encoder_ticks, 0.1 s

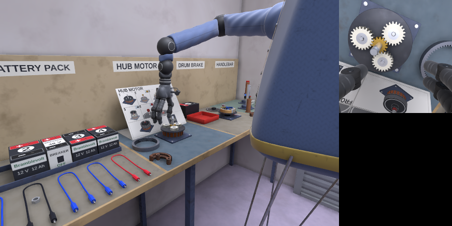R joints 104 41 -115 119 -70 -2 71, 667 -191 117, 7 2 -100, -10 100 1, 95, tips 0 -59 177, 15 57 179, -15 60 179. Torso joints 715. Base. Camera 89 565 386, 56 -79 -25, -82 -58 -2
3230,2510,741,3405,1257,2024,2856,95,0,-59,177,15,57,179,-15,60,179,715,0,0,2048

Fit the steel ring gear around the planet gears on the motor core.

3223,2447,753,3386,1252,2040,2851,118,0,-71,177,15,69,179,-15,69,178,715,0,0,2048
